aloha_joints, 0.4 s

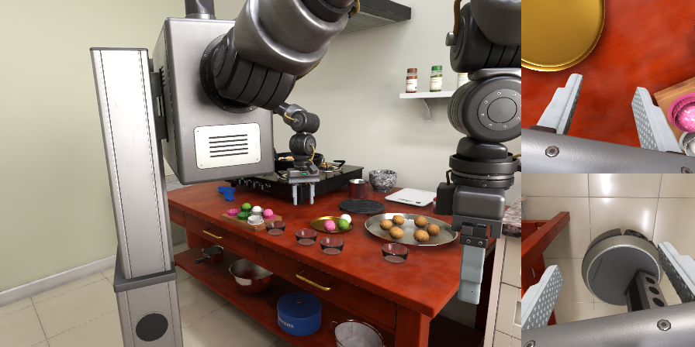R joints -18 117 -8 141 -53 -3 18, 281 -462 224, 1 1 -100, -82 -57 -1, 92. L joints 88 42 -116 112 -65 -11 -129, 443 295 89, 0 -1 -100, -96 29 0, 50. Torso joints 794. Base. Camera -105 -727 451, 34 91 -21, 93 -36 -4
[1.535, 0.737, -2.020, 1.962, -1.133, -0.194, -2.251, 0.45, -0.307, 2.042, -0.135, 2.465, -0.922, -0.055, 0.314, 0.84, 0.794, 0.000, 0.000, 0.000]

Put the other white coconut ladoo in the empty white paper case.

[1.527, 0.518, -1.984, 1.637, -1.138, -0.067, -2.383, 0.45, -0.304, 2.041, -0.138, 2.466, -0.922, -0.055, 0.314, 0.84, 0.794, 0.000, 0.000, 0.000]
